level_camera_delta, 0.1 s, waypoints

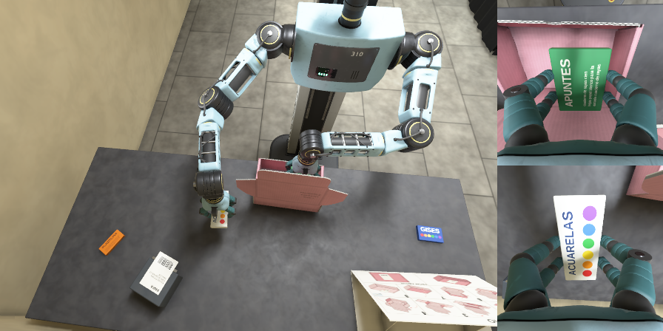R -123 915 319, 0 100 0, 100 0 -1, 50, tips 18 -33 130, 19 33 131, -19 34 131, -19 -33 131. L 167 935 452, 0 100 0, 99 0 -14, 70, tips 19 43 131, 19 -43 131, -19 -43 131, -19 44 131. Base. Camera 1807, -2 88 47, 100 3 0

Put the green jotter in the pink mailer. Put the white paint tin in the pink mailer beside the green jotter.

R500500500500500500485t500508499i500488498m500489498r500511498 L507560494500500500486t500492500i500513500m500513500r500488500 B500500500
